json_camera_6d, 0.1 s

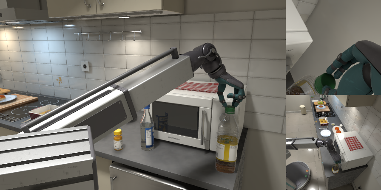R 340 35 884, 5 96 27, 100 -6 3, 22, tips 15 30 121, 24 67 123, 6 66 120, -9 31 77, -18 32 69. Camera 565, -2 -96 -27
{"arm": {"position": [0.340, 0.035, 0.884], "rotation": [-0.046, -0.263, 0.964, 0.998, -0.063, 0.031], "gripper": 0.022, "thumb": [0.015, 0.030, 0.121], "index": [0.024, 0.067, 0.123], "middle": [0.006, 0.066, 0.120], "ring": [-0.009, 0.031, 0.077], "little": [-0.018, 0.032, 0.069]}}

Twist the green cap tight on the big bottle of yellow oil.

{"arm": {"position": [0.338, 0.048, 0.888], "rotation": [-0.045, -0.262, 0.964, 0.999, -0.038, 0.036], "gripper": 0.003, "thumb": [0.016, 0.043, 0.117], "index": [0.023, 0.061, 0.122], "middle": [0.006, 0.062, 0.120], "ring": [-0.009, 0.031, 0.074], "little": [-0.016, 0.031, 0.066]}}
